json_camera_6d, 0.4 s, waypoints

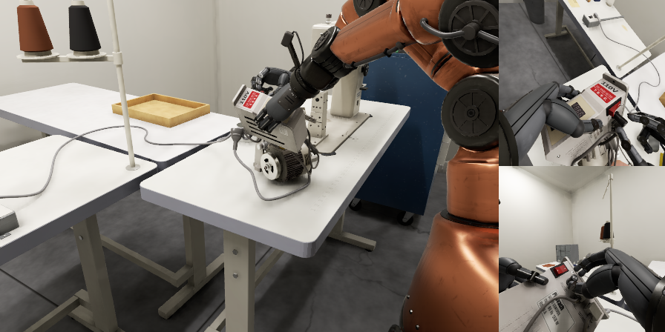R 36 -177 887, -42 71 -57, -86 -51 0, 18, tips 12 24 104, 20 55 105, 5 55 106, -8 34 56. L 41 -126 832, -22 3 98, 62 -77 16, 49, tips 19 -11 104, 17 -73 105, 3 -72 106, -12 -70 102. Camera 471, 1 -91 -42
{"right": {"position": [0.036, -0.177, 0.887], "rotation": [0.288, -0.487, -0.825, -0.862, -0.507, -0.001], "gripper": 0.018, "thumb": [0.012, 0.024, 0.104], "index": [0.020, 0.055, 0.105], "middle": [0.005, 0.055, 0.106], "ring": [-0.008, 0.034, 0.056]}, "left": {"position": [0.041, -0.126, 0.832], "rotation": [-0.755, -0.638, -0.151, 0.618, -0.770, 0.162], "gripper": 0.049, "thumb": [0.019, -0.011, 0.104], "index": [0.017, -0.073, 0.105], "middle": [0.003, -0.072, 0.106], "ring": [-0.012, -0.070, 0.102]}}

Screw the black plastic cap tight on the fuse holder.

{"right": {"position": [0.032, -0.172, 0.884], "rotation": [0.288, -0.485, -0.826, -0.861, -0.509, -0.002], "gripper": 0.018, "thumb": [0.012, 0.024, 0.104], "index": [0.021, 0.055, 0.106], "middle": [0.005, 0.055, 0.106], "ring": [-0.009, 0.034, 0.055]}, "left": {"position": [0.042, -0.129, 0.830], "rotation": [-0.758, -0.633, -0.157, 0.615, -0.774, 0.151], "gripper": 0.034, "thumb": [0.022, -0.053, 0.088], "index": [0.017, -0.044, 0.099], "middle": [0.004, -0.054, 0.102], "ring": [-0.011, -0.062, 0.101]}}
